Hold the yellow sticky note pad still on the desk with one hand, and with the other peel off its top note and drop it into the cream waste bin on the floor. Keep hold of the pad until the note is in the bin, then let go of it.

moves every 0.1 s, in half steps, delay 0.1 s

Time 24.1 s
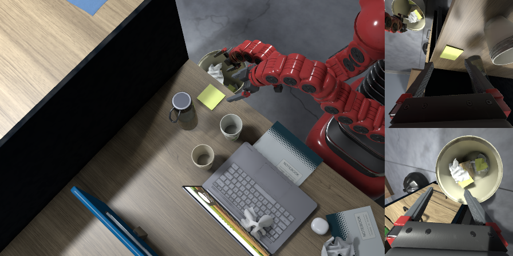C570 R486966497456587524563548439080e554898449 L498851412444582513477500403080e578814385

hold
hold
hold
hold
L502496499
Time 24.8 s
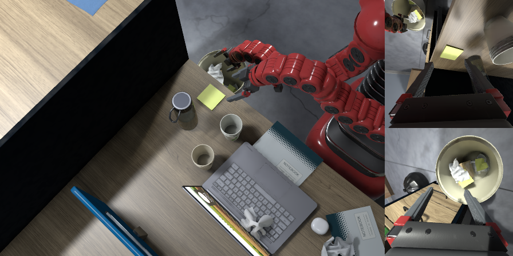C570 R486965497456587524563548439080e554898449 L498850412444582513477500403080e577814385

hold
R500496500
done
